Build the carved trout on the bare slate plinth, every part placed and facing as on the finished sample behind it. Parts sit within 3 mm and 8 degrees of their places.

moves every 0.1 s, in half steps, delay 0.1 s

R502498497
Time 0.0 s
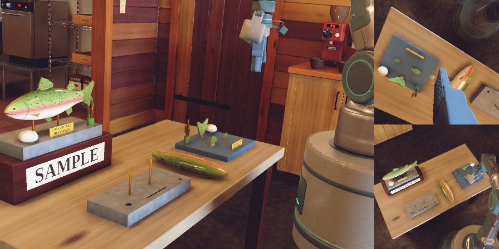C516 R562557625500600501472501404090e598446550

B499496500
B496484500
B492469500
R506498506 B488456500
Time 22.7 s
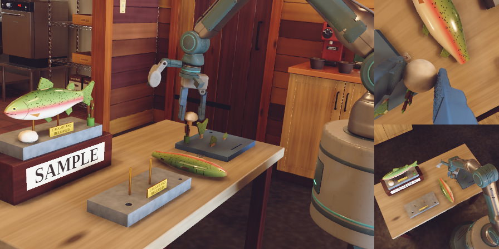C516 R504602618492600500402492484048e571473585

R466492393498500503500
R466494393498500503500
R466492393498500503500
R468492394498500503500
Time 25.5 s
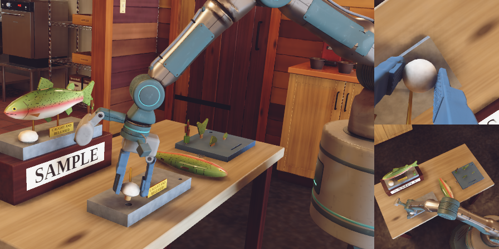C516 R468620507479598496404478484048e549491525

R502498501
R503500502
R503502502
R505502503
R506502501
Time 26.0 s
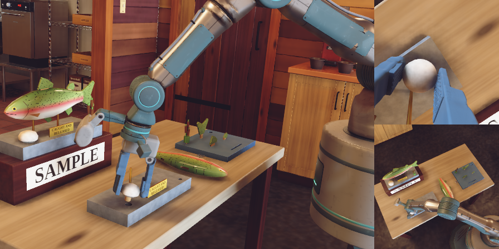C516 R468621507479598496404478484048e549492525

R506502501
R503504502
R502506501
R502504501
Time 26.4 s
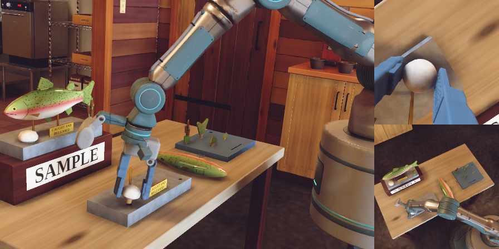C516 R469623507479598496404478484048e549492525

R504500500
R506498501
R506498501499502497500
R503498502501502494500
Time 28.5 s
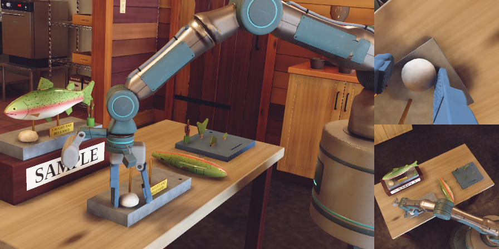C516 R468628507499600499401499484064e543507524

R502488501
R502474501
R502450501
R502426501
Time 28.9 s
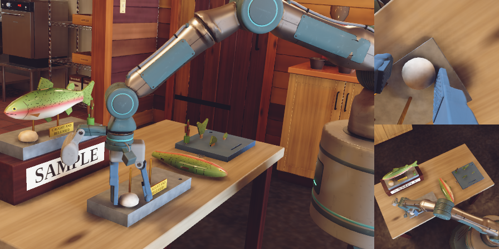C516 R467626507499600499401499484064e543505524

R501408505
R504402512500502500500
R512412535500506500500
R520428563500508500500
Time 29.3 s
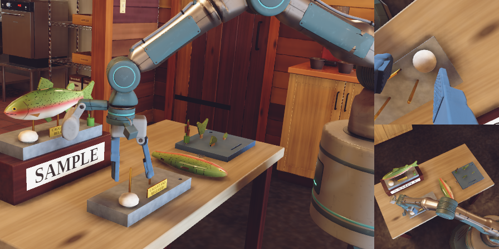C516 R468609508499600499401499485064e548494526

R528458589500512500500
R530482602501514498496
R531498607501514498500
R531500607501514498494
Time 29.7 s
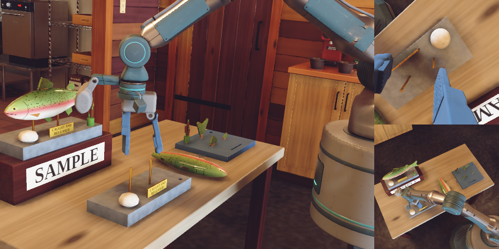C516 R472600525499600499400499493064e553483535

R534500607500516500500
R534500607500516500500
R533500608501514498500
R531500607503514499496
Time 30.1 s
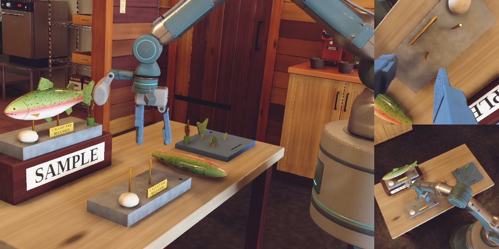C516 R478601547499600499400499504058e555478547

R532502606503514499500
R532502606502516501500
R531500607500516500500
R531500607501514498495
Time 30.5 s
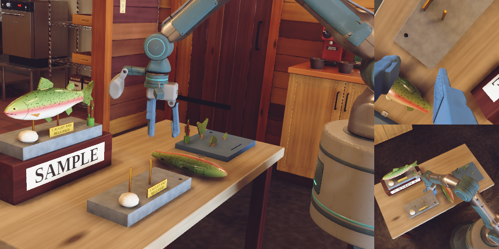C516 R485601570499600500401499515054e558476558

R532502606503514499500
R532502606503514499500
R532500606502514501500
R531502607500516500496
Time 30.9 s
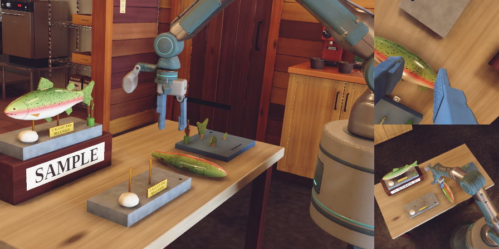C516 R491602593499600500403499525049e561476570

R529502606503516499500
R530502605503514499500
R531502603503514499500
R532500606502516501496
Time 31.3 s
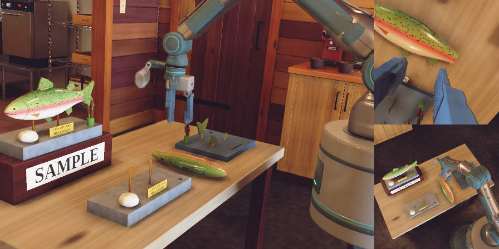C516 R497603615499600500406499535045e564479582

R530500605502516501500
R531502603501514498500
R528504596501514498500
R526506588502512501500
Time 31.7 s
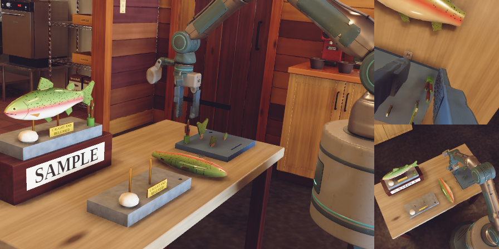C516 R503604638500600500411500546041e567483594

R518510562502508501500
R510518530503504499500
R503516507503502499500
hold
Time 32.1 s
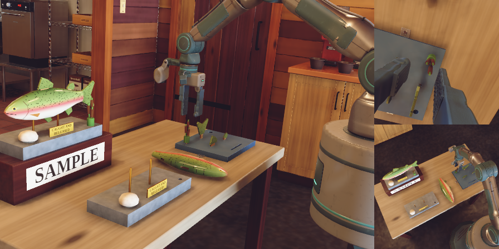C516 R507607652500600500414500551041e569489601

hold
hold
hold
hold
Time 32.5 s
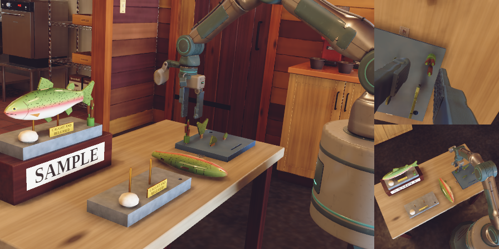C516 R507608652500600501414499552041e568490602

hold
R500496493
hold
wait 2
R501508498499500502500
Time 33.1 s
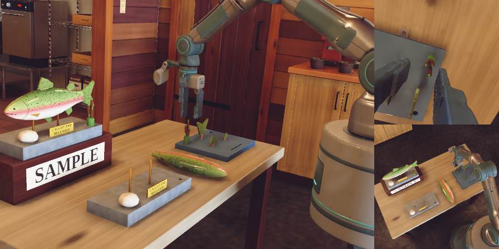C516 R507608652500600501414499552041e568489601

R502520497499500502497
R504536498
R502546497499500502495
R502556497
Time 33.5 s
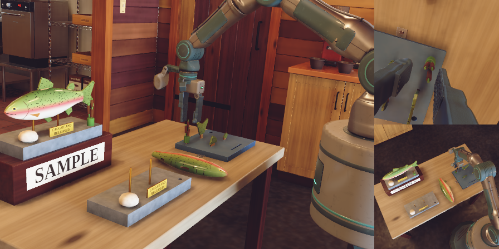C516 R507614652499600501414499552036e567492602

R501556498500500500500
R502556497
R502552497502500501494
R503538495
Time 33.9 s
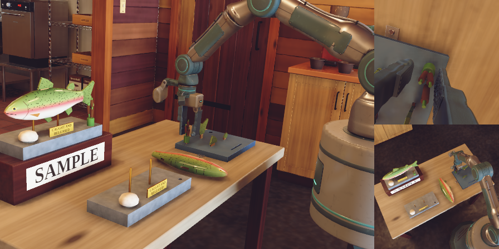C516 R507626652499600500414499552032e565500605

R505522496
R505506496500500500500
hold
hold
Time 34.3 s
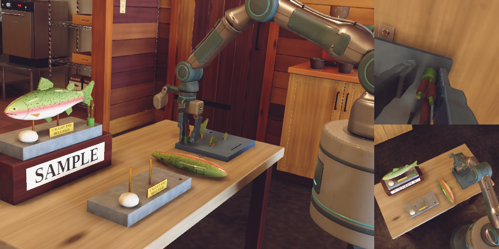C516 R507631651499600500414499552030e564503606

R501498498500500500470
hold
hold
hold
hold
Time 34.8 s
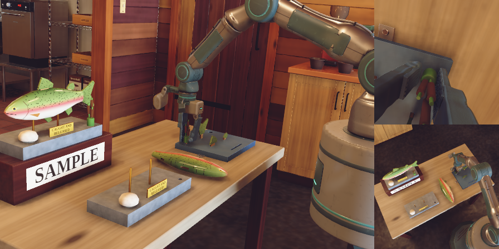C516 R507631651499600500414499552021e564504606

hold
R501494498
R501482498
R500466496
R500444484
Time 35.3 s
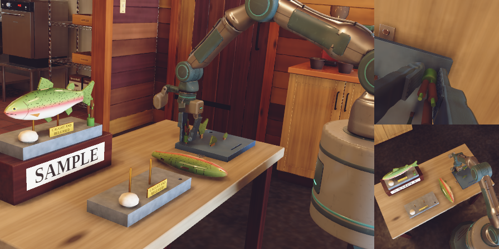C516 R507630652499600500414499552020e564503606

R500430465499500497500
R497444431498500496500
R497470400495500492500
R496488383493500491500
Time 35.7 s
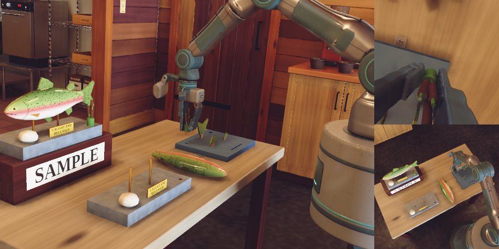C516 R507618644500600500414500552020e565492600

R497490381493500491500
R497490381495500492500
R496490383495500492500
R496492383493500491500
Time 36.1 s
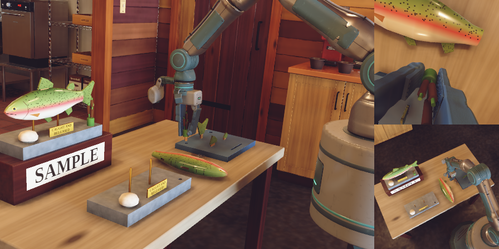C516 R506617620506600497415507552020e562486588

R496492383493500491500
R496492383492500493500
R498490382494500494500
R498490382494500494500
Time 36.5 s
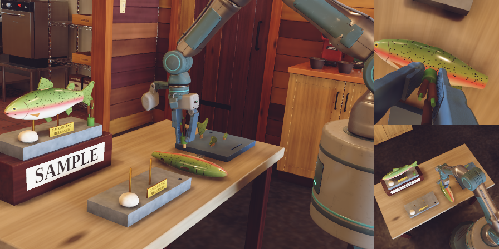C516 R504615595511599493415513551020e558482576

R496490383495498492500
R495494385493498491500
R496496390493500491500
R498516410494500494500
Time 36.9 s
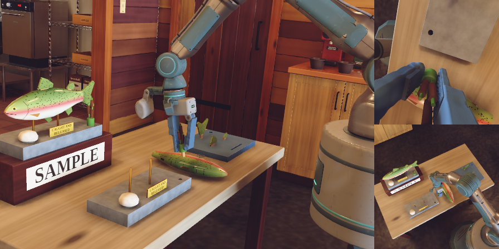C516 R503614571517598490416519550020e556481563

R499536432495500497500
R500544465
R502534489
R502516501
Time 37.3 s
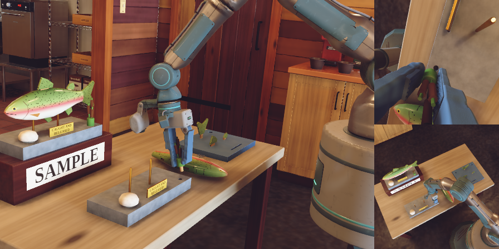C516 R503620556520597487416524549020e551485556

hold
hold
R502498501
hold
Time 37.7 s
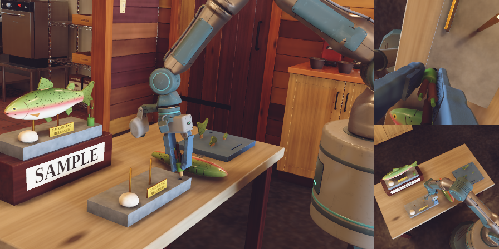C516 R503623556520597487416524549020e551487556

hold
R502498504
hold
hold
hold
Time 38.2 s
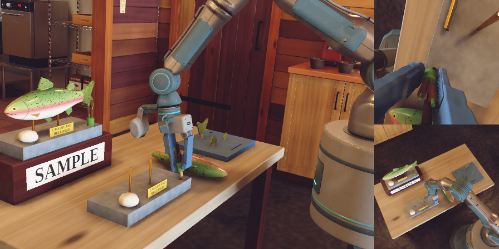C516 R503623556520597487416524549020e551487557

R502498501
R502502501
R502504501
R502502501502500501500
R501502503
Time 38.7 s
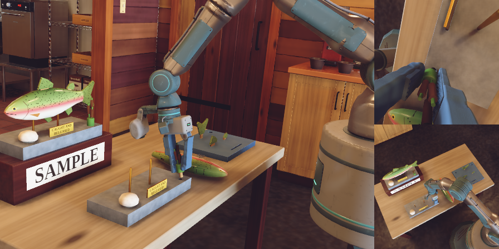C516 R503624556520597487416524549020e550487557

R502502501501500503500
R502504501
R502506501
R502508501
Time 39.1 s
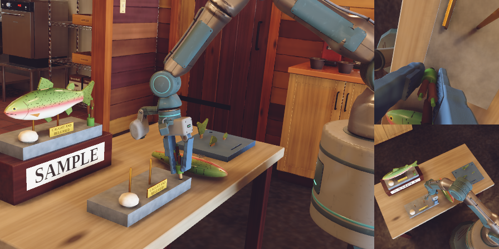C516 R503625557518597488416522550020e550488557

R499504502
hold
R501498503502500501500
R502498501505500508500
